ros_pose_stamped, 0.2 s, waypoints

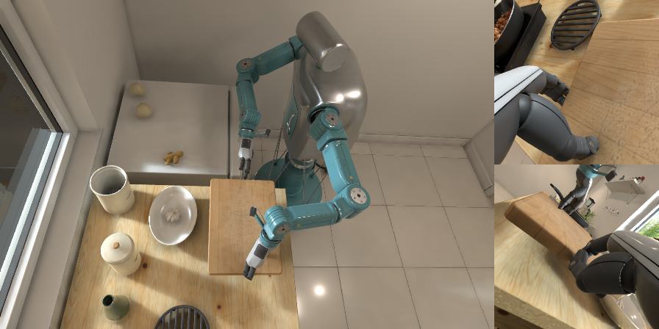R 367 323 958, 8 45 -89, 16 87 46, 0, tips 32 78 95, 26 89 126, 5 40 64. L 337 683 990, -11 -17 -98, -49 -85 20, 69, tips 16 -21 124, 15 -109 121, 1 -102 125. Camera 492 1008 2086, -11 -54 -84, -99 3 11
right_pose: {position: {x: 0.3675, y: 0.3226, z: 0.9580}, orientation: {x: 0.088, y: 0.968, z: 0.234, w: 0.022}}
right_gripper: {position: 0.0000}
right_thumb: {thumb_x: 0.0324, thumb_y: 0.0777, thumb_z: 0.0949}
right_index: {index_x: 0.0262, index_y: 0.0893, index_z: 0.1256}
right_middle: {middle_x: 0.0053, middle_y: 0.0402, middle_z: 0.0639}
left_pose: {position: {x: 0.3369, y: 0.6827, z: 0.9903}, orientation: {x: 0.961, y: -0.256, z: -0.033, w: 0.096}}
left_gripper: {position: 0.0694}
left_thumb: {thumb_x: 0.0156, thumb_y: -0.0209, thumb_z: 0.1241}
left_index: {index_x: 0.0155, index_y: -0.1091, index_z: 0.1211}
left_middle: {middle_x: 0.0007, middle_y: -0.1017, middle_z: 0.1247}

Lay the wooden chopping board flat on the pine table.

right_pose: {position: {x: 0.3495, y: 0.3408, z: 0.9460}, orientation: {x: 0.084, y: 0.966, z: 0.244, w: 0.020}}
right_thumb: {thumb_x: 0.0328, thumb_y: 0.0782, thumb_z: 0.0947}
right_index: {index_x: 0.0317, index_y: 0.1349, index_z: 0.1058}
right_middle: {middle_x: 0.0053, middle_y: 0.0407, middle_z: 0.0637}
left_pose: {position: {x: 0.3265, y: 0.6815, z: 0.9739}, orientation: {x: 0.956, y: -0.276, z: -0.028, w: 0.096}}
left_gripper: {position: 0.0662}
left_thumb: {thumb_x: 0.0156, thumb_y: -0.0079, thumb_z: 0.1251}
left_index: {index_x: 0.0205, index_y: -0.0901, index_z: 0.1261}
left_middle: {middle_x: 0.0038, middle_y: -0.0900, middle_z: 0.1256}
